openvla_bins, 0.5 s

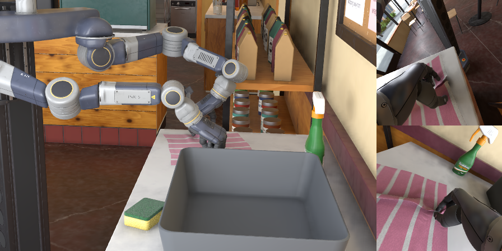R 75 91 1671, 2 87 50, 99 6 -14, 0, tips 16 40 123, 16 54 124, 7 45 63, -10 43 56, -22 42 51. L 45 21 1890, 3 92 39, 98 -11 17, 28, tips 15 -16 124, 15 -75 124, 7 -44 73, -10 -40 64, -22 -40 58. Camera 585, 2 -96 -29

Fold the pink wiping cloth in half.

128 128 128 128 128 128 0 128 128 128 128 128 128 128 128 128 128 128 128 128 128 128 107 129 124 128 128 128 85 128 128 128 128 126 129 128 128 128 128 128 129 128 129 129
